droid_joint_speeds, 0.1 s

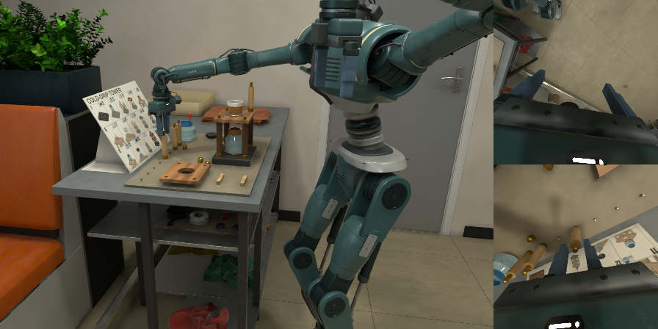R joints 74 40 -79 50 -100 83 -133, 589 -384 118, 0 0 -100, 61 79 0, 30. L joints 26 118 -6 115 122 -98 20, 290 420 413, 0 0 -100, 0 100 0, 110. Torso joints 456. Base. Camera 632 1150 534, -22 -91 -34, -97 23 2

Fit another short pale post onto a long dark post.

[0.01, 0.00, 0.00, 0.01, 0.00, 0.02, 0.00, 1.00, 0.00, 0.00, 0.00, 0.00, 0.00, 0.00, 0.00, 0.00, 0.000, 0.000, 0.000, 0.00]
